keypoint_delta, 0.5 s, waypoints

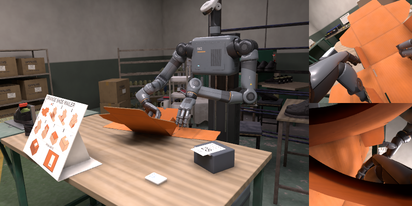R -29 419 1375, -23 71 -67, 95 0 -32, 0, tips 17 32 122, 24 49 123, 6 49 124, -13 51 121. L 137 386 1310, -15 99 3, 38 3 92, 96, tips 17 12 122, 29 -102 125, 6 -107 125, -18 -107 121. Base. Camera 1239, -1 21 98, 100 4 0

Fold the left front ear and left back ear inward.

R501499496504505504496505506t500509501i501502501m500502501r500500500 L547470487502498504476497517t500500500i501493497r500500500 B500500500
